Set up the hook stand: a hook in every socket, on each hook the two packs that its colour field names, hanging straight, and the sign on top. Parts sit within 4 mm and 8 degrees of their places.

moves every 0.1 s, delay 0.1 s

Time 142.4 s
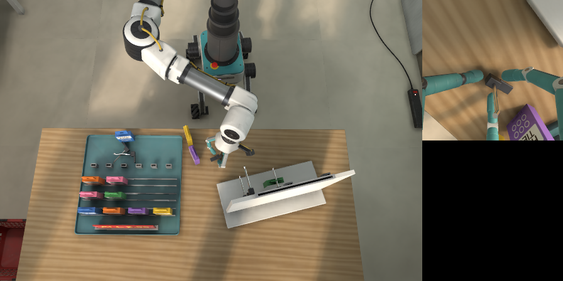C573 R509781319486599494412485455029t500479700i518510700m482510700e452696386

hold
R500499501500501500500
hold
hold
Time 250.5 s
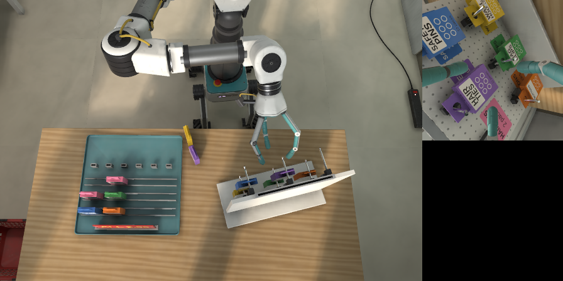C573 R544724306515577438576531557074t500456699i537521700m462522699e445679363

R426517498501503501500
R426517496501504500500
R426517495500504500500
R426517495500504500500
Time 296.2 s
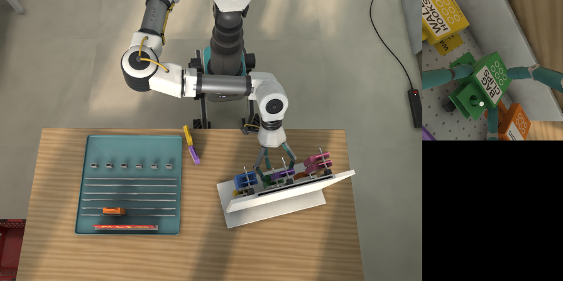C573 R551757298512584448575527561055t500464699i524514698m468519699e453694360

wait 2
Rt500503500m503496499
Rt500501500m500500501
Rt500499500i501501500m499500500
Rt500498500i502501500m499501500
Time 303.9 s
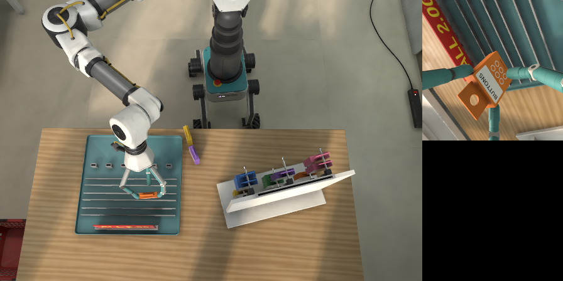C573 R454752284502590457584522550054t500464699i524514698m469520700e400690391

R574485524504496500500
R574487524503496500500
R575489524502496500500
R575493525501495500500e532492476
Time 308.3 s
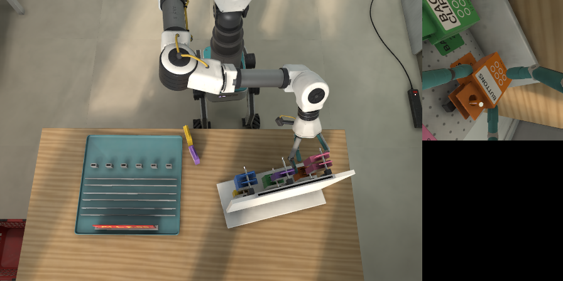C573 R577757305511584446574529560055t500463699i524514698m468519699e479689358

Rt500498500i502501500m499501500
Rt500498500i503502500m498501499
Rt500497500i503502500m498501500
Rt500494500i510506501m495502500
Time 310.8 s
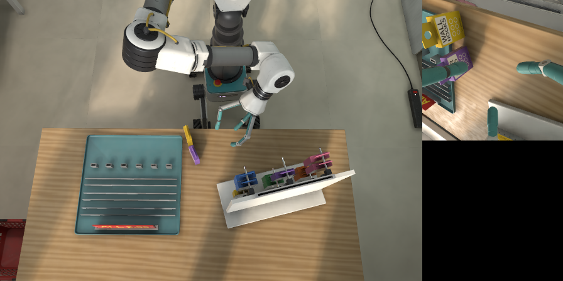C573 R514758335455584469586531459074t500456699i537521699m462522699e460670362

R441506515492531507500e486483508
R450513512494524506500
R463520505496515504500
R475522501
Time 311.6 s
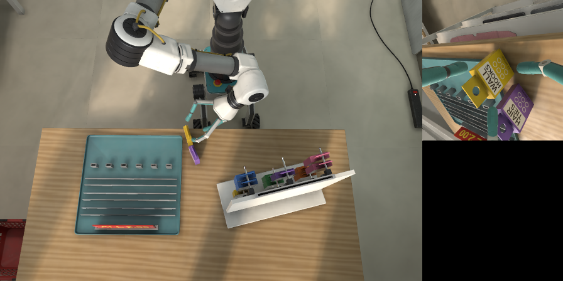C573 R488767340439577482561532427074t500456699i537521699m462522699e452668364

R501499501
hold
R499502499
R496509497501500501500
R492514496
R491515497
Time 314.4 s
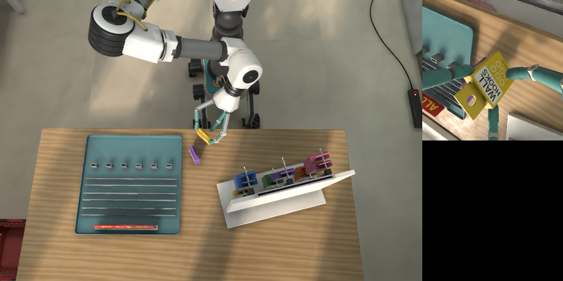C573 R499760334465585461593528476054t500464699i523514698m469519699e440664369

R532492472495456499500e476506508
R530492465493457500500
R528492459490457501500
R524494456489462501500
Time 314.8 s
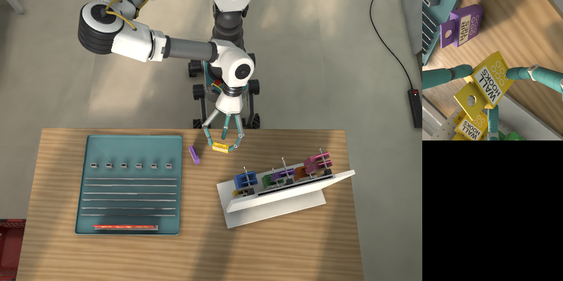C573 R512757323490584447594526524054t500464699i523514698m468519699e433665372

R519496456489468501500
R514497460492478501500e489510502
R511498466495488500500
R508498476
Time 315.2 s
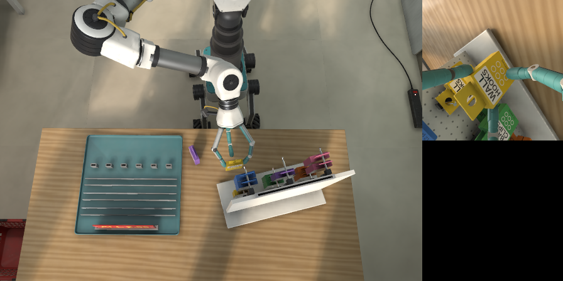C573 R520756306513577438576532556054t500464699i523514698m468519699e428670373

R505499487
hold
hold
R501498501
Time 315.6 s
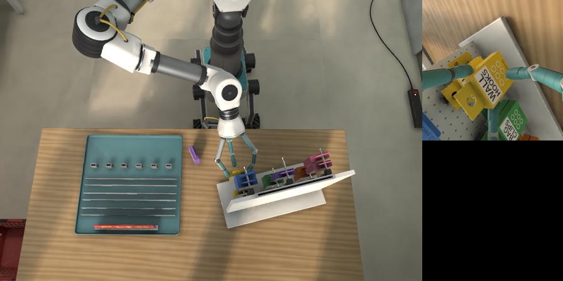C573 R522755301515576437575533557054t500464699i523514698m468519699e429670372

hold
R501499500
R503499495501500500500
R504499489502500501500
R506501484
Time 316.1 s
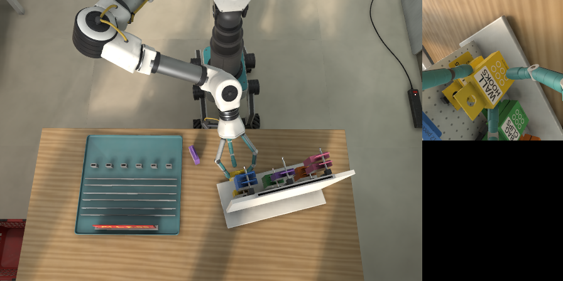C573 R522755300515577437575532557054t500464699i523514698m468519699e429670372

R506503483
R505504483
R504504485500499500500
R503502490
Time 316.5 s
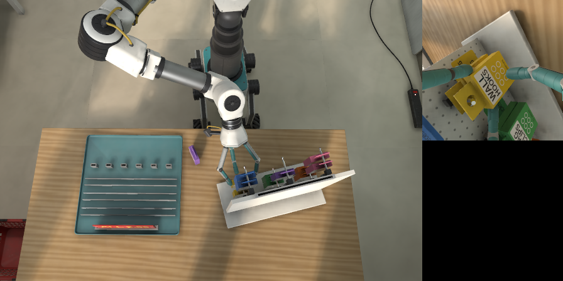C573 R524757294514578439575532558054t500464699i523514698m468519699e432671370

hold
hold
hold
R501499501t500505500m504493499
Rt500502500m501498500
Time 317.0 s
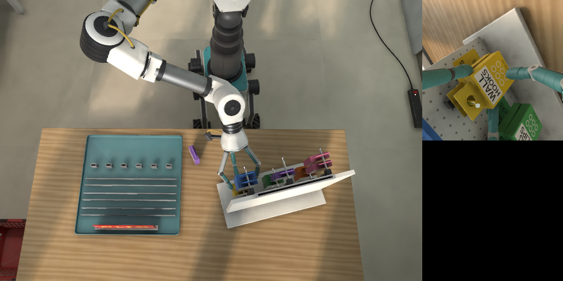C573 R524757292515578439575532558054t500464699i523514698m468519699e433671370

Rt500499500m499500500
Ri501501500m499501500
Rt500498500i502501500m499501500
Rt500498500i503502500m498501500
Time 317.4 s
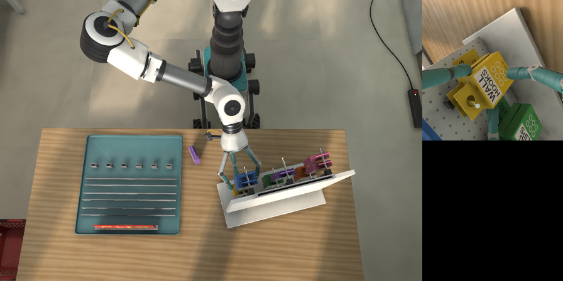C573 R524758292515578439575532558057t500462699i523514698m467520700e433671370

Rt500494500i507504501m495502500
Ri511506501
Rt500498500i510506501m498500500
hold
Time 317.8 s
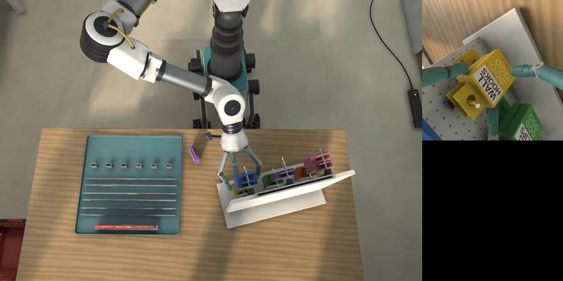C573 R524758292515578439575532558069t500457699i531518699m463522700e433671370

hold
hold
R499499509i501500500
R496499519500501500500e492497504
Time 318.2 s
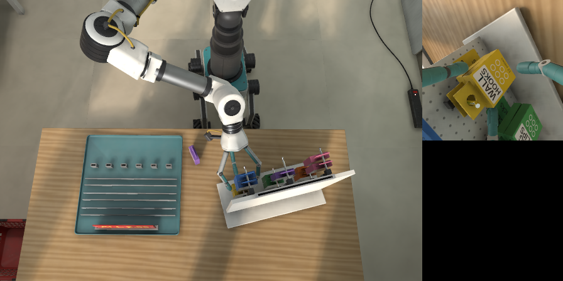C573 R524758292515578439575532558073t500457699i537522699m463522700e433671370

R491499532501506500500
R487499540503513501500
R484501539504525501500
R483501533505536502500
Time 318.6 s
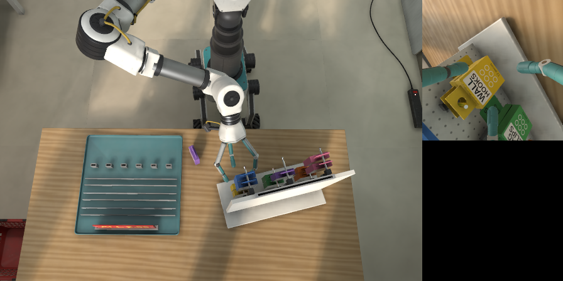C573 R521758300511578439578531554073t500457699i537521699m463522700e431670371

R482502527504543503500e539491487
R482502525502546504500e546490486
R481502524499546505500e547493487
R481502524496546505500
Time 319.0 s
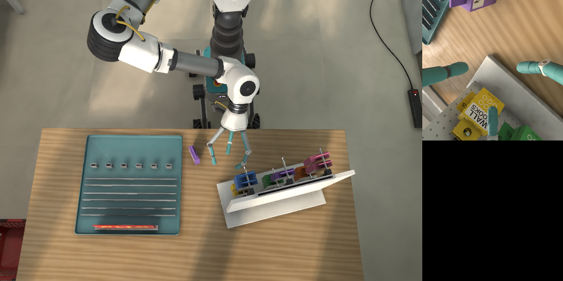C573 R513759311483581444594531517073t500457699i537521699m463522700e442667368

R481503523493546506500
R480505522491545507500
R479508520490541508500
R477514516490536508500e530515492
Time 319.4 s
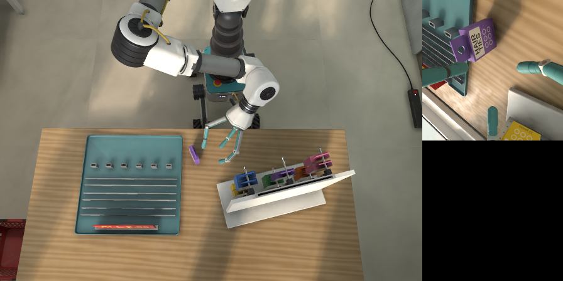C573 R503760320447575459584536459073t500457699i537521699m463522700e460669363

R478519508492524506500
R480522501496513503500
R487517498
R493509498
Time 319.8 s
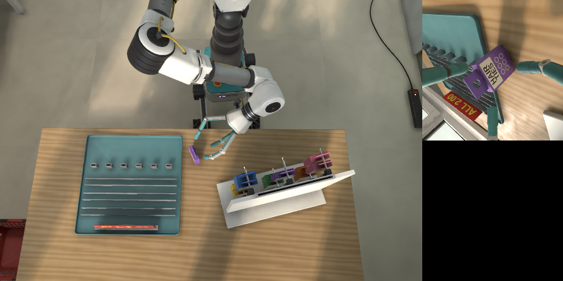C573 R495766323433568470567537435073t500457699i537521699m463522700e463674361

hold
hold
hold
R498505498499500500500
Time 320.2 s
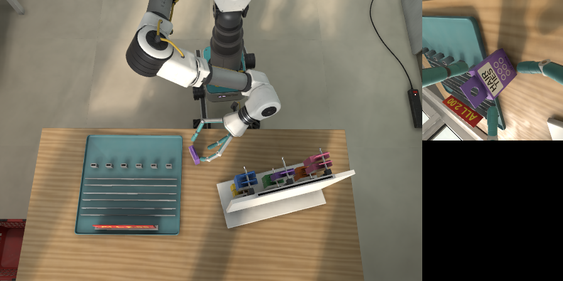C573 R493768323433568470567537435073t500457699i537521699m463522700e463674361

R494510495
R491514494
R490512495
R493507497
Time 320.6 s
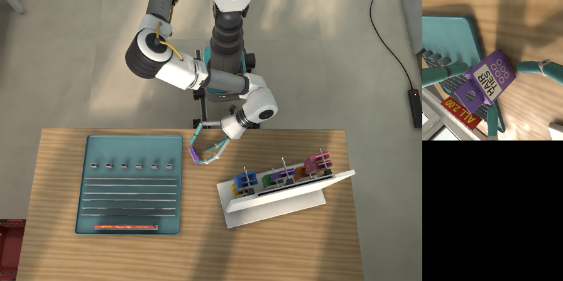C573 R491771321433568470566537435073t500457699i537521699m463522700e462676361

hold
hold
hold
Rt500503500i498499500m502499500
Rt500508500i493496500m507496500
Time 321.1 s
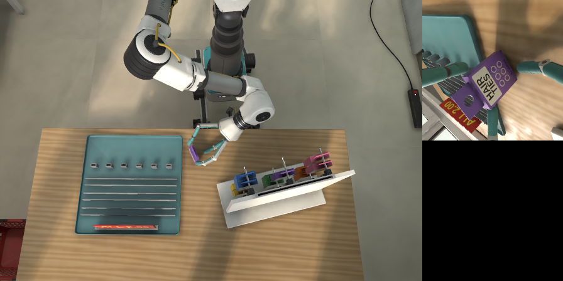C573 R490773320433568470566537435073t500457699i537521699m463522700e461677360

Rt500502500i497498500m503498500
Rt500506499i491495498m509495498
R501497501t500506499i493496499m508495498
R501488501t500507499i493496499m508495499
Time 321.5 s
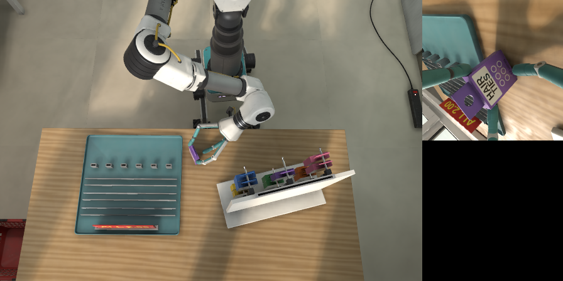C573 R490773320433568470566536435060t500462699i529517698m468519699e461677360

R503477501500498500500t500507499i496498500m507494499
R511463501502492499500m506492499
R523453501503483497500e492468509
R539448500505472495500
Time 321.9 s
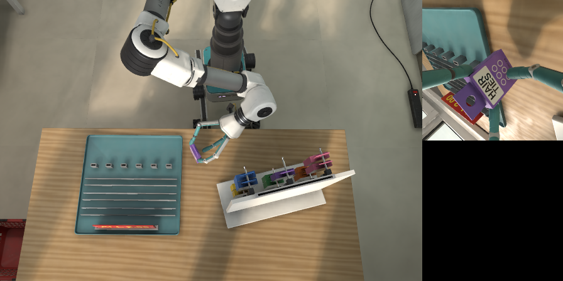C573 R492765320435569467570537439054t500464699i524514698m470520699e459674361

R550448500506463494500
R558449499505457495500
R560450498504455496500m505491499
R560450498501454497500e483476514
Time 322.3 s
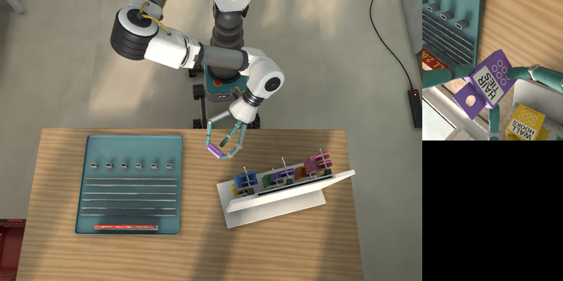C573 R513746318462575446592534482054t500464699i524514698m469520699e454660367

R560451498498454498500
R559451498495454499500
R558453497493455500500
R552459493492461501500
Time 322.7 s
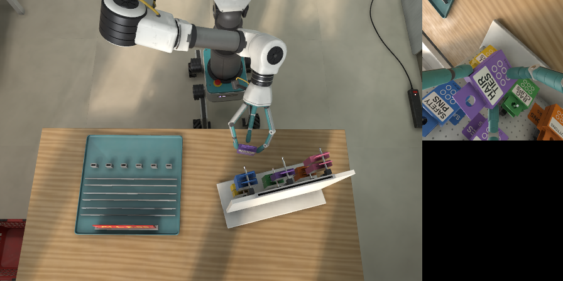C573 R532732316492574433591532525055t500464699i524514698m469520699e451655370

R544466489492468501500e489498504
R531478483494479501500e495501501
R520488479e498502499
R510496483
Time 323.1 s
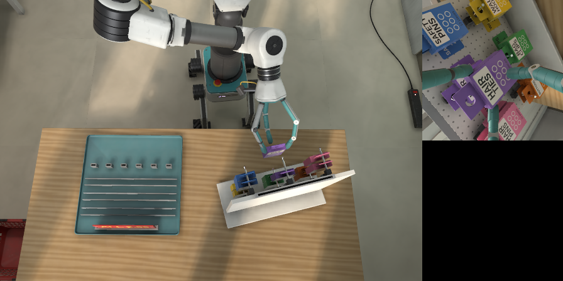C573 R547721311515569429577537552055t500464699i524514698m469520699e447653372

hold
R502499498
hold
hold
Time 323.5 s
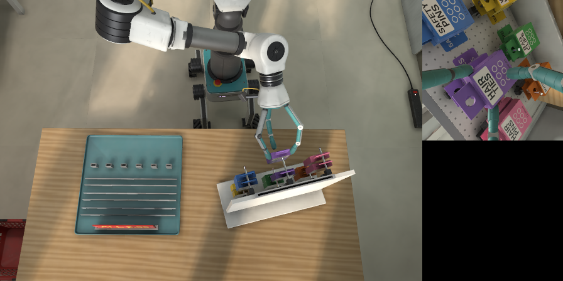C573 R549721307517568429576537553055t500464699i524514698m469520699e448653371

hold
R501499495500500499500
R502500490500500498500
R503501484m506491499
R505503483
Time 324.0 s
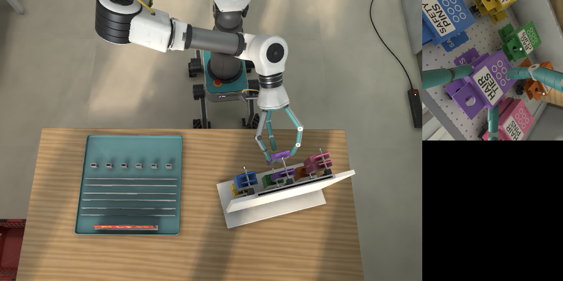C573 R549721306517568429576536553055t500464699i524514698m469520699e448654371

R505504484
R505505486
R503503490
hold
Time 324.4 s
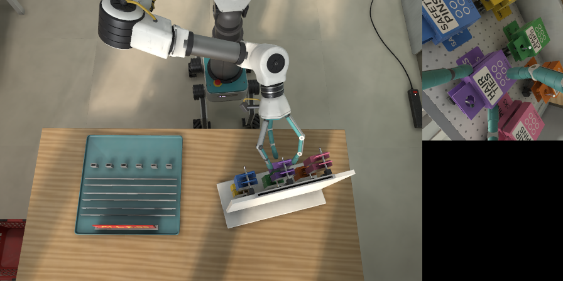C573 R550723300518568429577536553055t500464699i524514698m468519700e449657369

hold
hold
Rt500505500m504493499
Rt500502500m502498500
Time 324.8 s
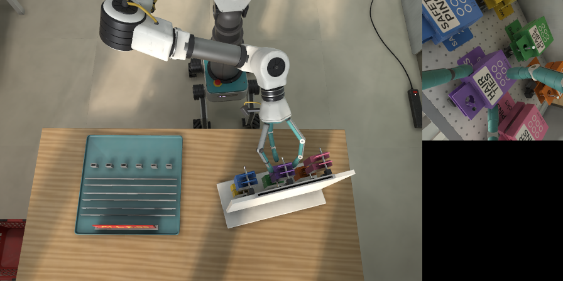C573 R551723298518568429577536553055t500464699i524514698m468519700e450657369

Rt500499500m499500500
Rt500499500i501501500m499501500
Rt500498500i502501500m498501500
Rt500498500i503502500m498501500
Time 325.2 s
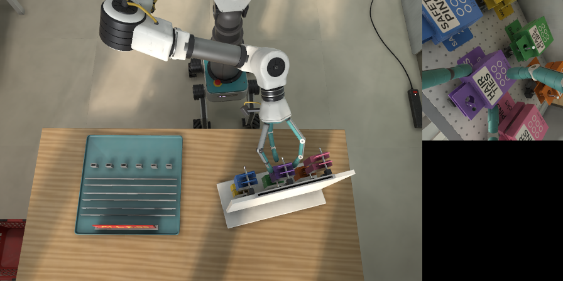C573 R551723298518568429577536553057t500462699i524514698m467520700e450657369

Rt500494500i507504501m495502500
Ri511506501
Rt500498500m498500500
Ri506503500
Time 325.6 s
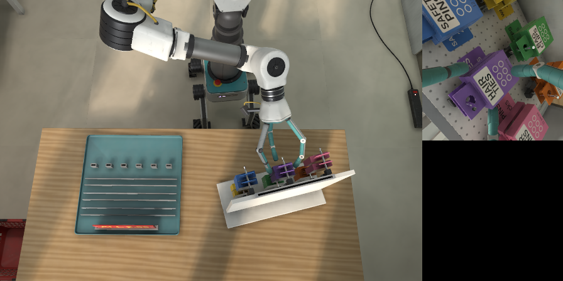C573 R551723298518568429577536553072t500456699i534520699m462522700e450657369

hold
hold
R500499509
R497499517500500499500m500500499
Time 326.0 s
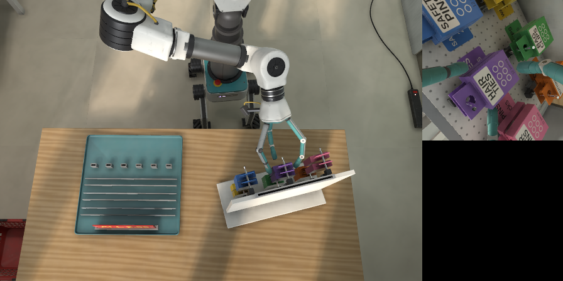C573 R551723299518568429577536553074t500457699i537521699m462522700e450657369

R489500527501501498500
R479502530503502495500e470501509
R462508519508505488500
R447514504513508482500
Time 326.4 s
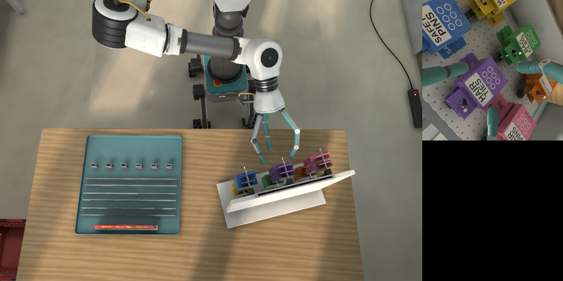C573 R546724306519569430579532553074t500457699i537521699m462522699e445657370

R435519491518511477500
R430520486520512476500e423537532
R430520485521512476500e431532537
R430520485521513478500e441527538
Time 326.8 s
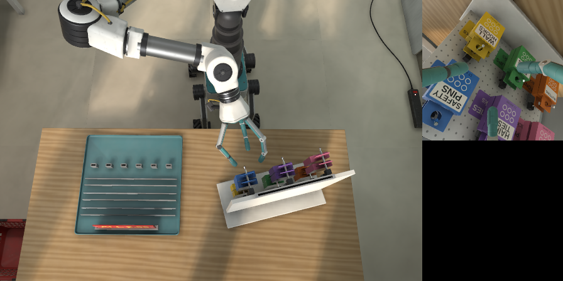C573 R522732304532576443590495544074t500457699i537521699m462522699e415670381

R431520484522514479500
R432520484523514480500
R435519485523513481500
R441516487521512483500
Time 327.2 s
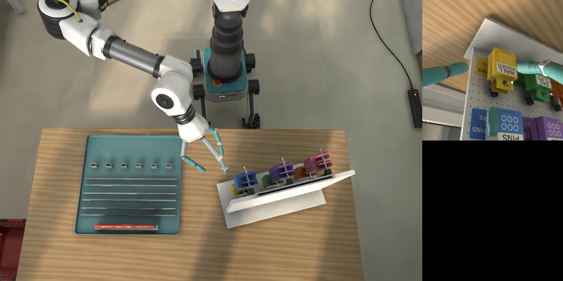C573 R502738300542579456591467527074t500457699i537521699m462522699e403676390

R453513490517509488500e486510513
R467509493512507492500
R482505497507504496500
hold
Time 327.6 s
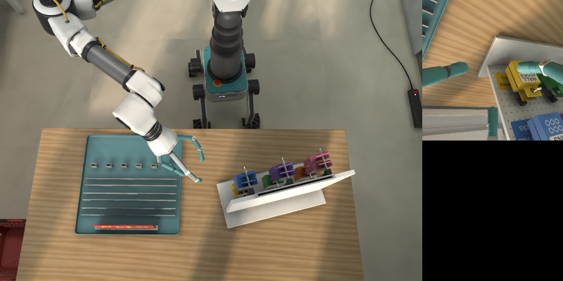C573 R487743297550580466586450509074t500457699i537521699m462522699e397680396

hold
hold
hold
R501499501500500500500 B503497500
B510490500
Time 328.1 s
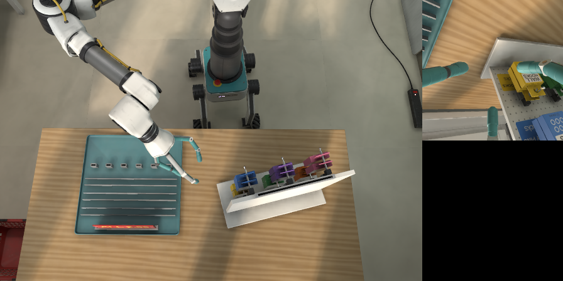C573 R486744297550580467586449508074t500457699i537521699m462522699e397681397

R500499500 B521479501
B531468501
B538461501
B541458500
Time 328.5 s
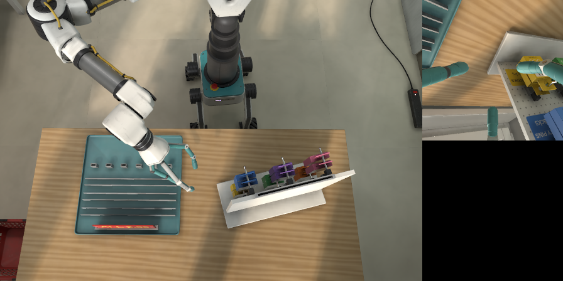C573 R480743289550580467586450508074t500457699i537521699m462522699e390681388

B541460500
B536465501
B529473501
B518483501
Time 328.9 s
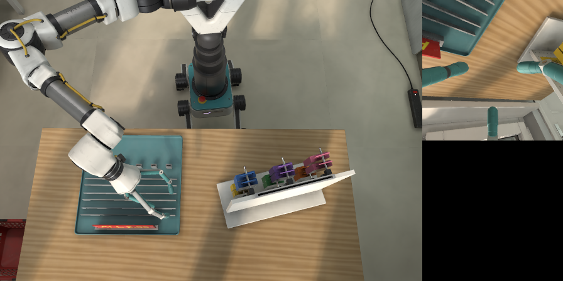C573 R462744270551580467585449508074t500457699i537521699m462522699e374681370

B508493500
hold
hold
hold
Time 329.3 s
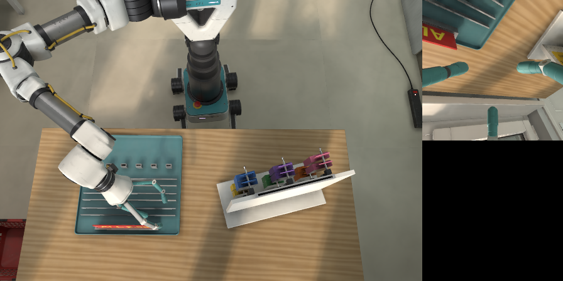C573 R460743265551580467586449508074t500457699i537521699m462522699e371680364

hold
hold
hold
hold
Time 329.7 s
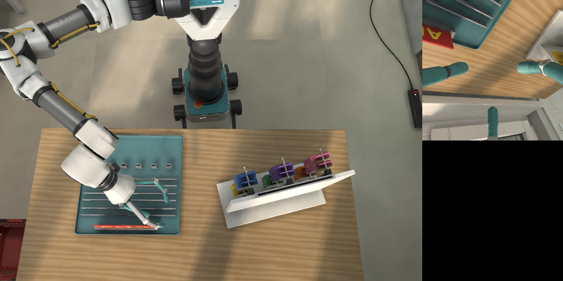C573 R461743265550580467586449508074t500457699i537521699m462522699e371681365

hold
hold
R495500500502501499500t500503500i497499500m503498500
R488503498505503497500t500509500i493496500m507496500
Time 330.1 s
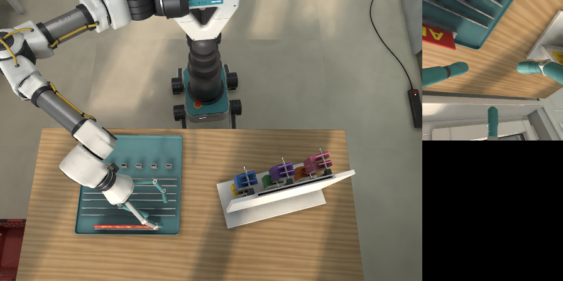C573 R460743265551580467586449508073t500457699i537521699m462522699e371681365

R477506495509505495500t500512500i490494500m510494500
R468510493513507493500t500512500i490494500m510494500
R458513491517509492500t500512500i490494500m510494500
R450515489521510491500t500512500i490494500m510494500e506507491
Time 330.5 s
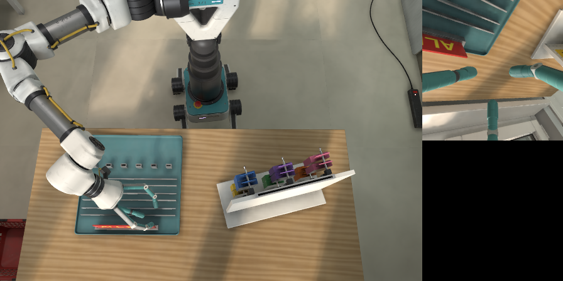C573 R452746264554580473582444497047t500472699i526515699m474515699e370682365

R445517488523511491500t500505500i491495500m509495500
R444516486524511491500t500504500i496498500m504498500
R446517487524511492500t500501500
R449517488523511493500t500506498i495497498m505497498
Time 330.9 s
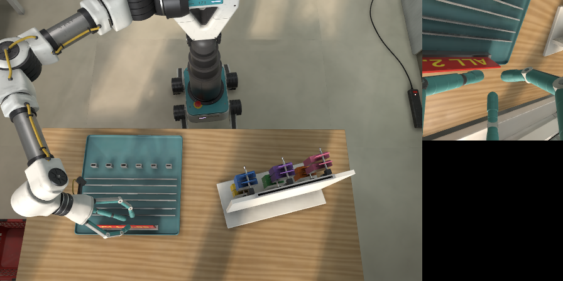C573 R433752260560579487574439471026t500481699i517510699m483510699e373685361

R464521491519509495500t500501500i499499500m501499500
R481525495513507497500t500502499i497498499m503498499e527514471
R497525498507503499500t500504499i495497499m505497499
R505521500t500498501i501501501m499501501
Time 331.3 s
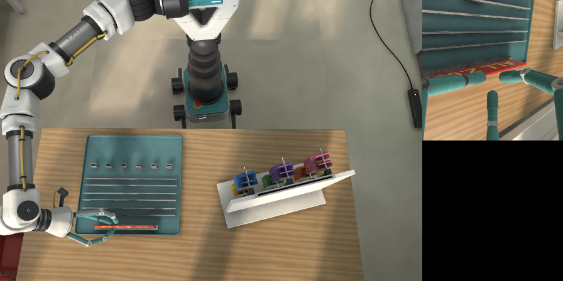C573 R422760257565576498566443451019t500484698i514508698m486508698e381690352

R506513501
hold
hold
hold
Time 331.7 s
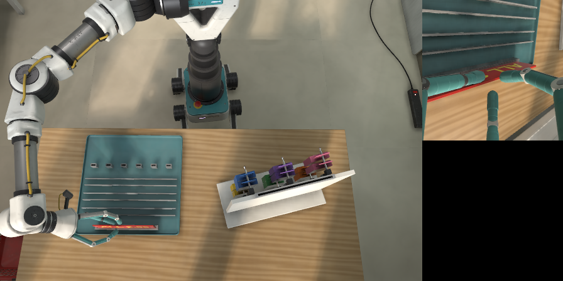C573 R423765257564576498566444450023t500481700i515509699m485509699e383692349

hold
hold
R501498502
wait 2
R505503504500501501500
R510509506
R513513506
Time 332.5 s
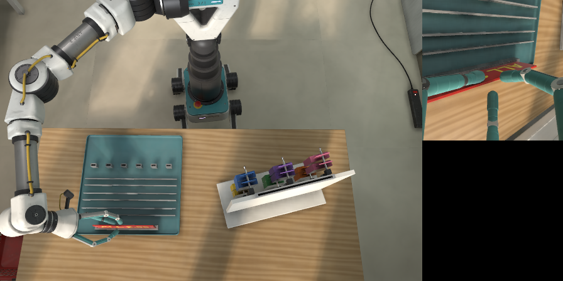C573 R424766257564577498566444450023t500481700i515509699m484509699e383692350

R512513504500501500500
R509508502
hold
hold
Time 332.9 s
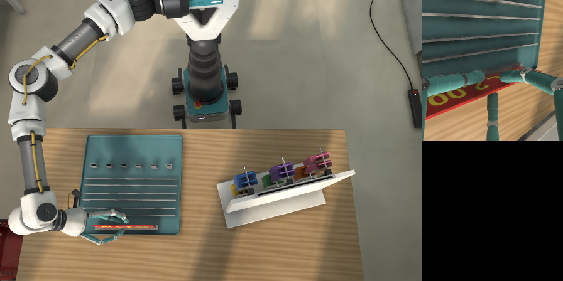C573 R427770258564577498566444449024t500481700i515509699m484509699e382693351

hold
Rt500503500i498499500m502499500
Rt500505500i496498500m504497500
Rt500505500i496498500
Rt500505500i496498500m504497500
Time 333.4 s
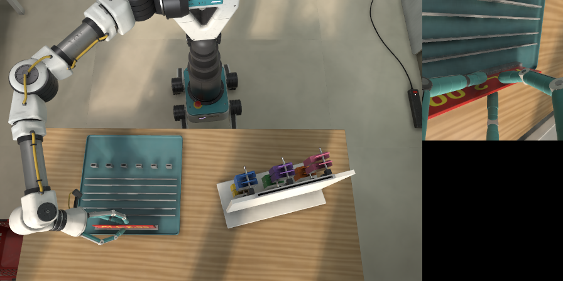C573 R428770258564577498565444449017t500485700i513508699m487507699e382693351

Rt500505500i496498500m504498500
Rt500505500i496497500m504498500
Rt500505500i496497500m505498500
Rt500505500i496498500m501500500
